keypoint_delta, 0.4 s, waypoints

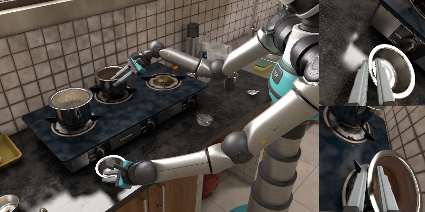R -203 599 1123, -81 57 -13, -48 -51 72, 16. L -197 762 728, -66 58 49, 18 -51 84, 12. Camera 804, -1 54 84, 100 2 0

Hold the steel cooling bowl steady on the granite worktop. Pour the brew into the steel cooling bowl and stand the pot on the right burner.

R501473502490490512506506488 L500500500499503496501498503
